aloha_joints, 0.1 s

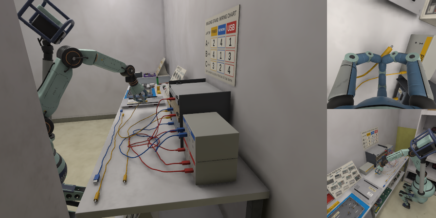R joints -37 15 89 -12 41 60, 513 348 85, 34 25 -91, 90 -35 25, 3, tips 0 -9 132, 9 5 128, -6 6 132. Torso joints 48. Base. Camera 536 -974 448, 8 95 -31, 99 -10 -6
[-0.641, 0.264, 1.547, -0.204, 0.707, 1.047, 0.02, 0.000, -0.009, 0.132, 0.009, 0.005, 0.128, -0.006, 0.006, 0.132, 0.048, 0.000, 0.000, 0.000]

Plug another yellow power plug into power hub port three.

[-0.640, 0.285, 1.535, -0.336, 0.700, 1.283, 0.00, 0.000, -0.005, 0.129, 0.009, 0.004, 0.129, -0.001, 0.001, 0.127, 0.048, 0.000, 0.000, 0.000]
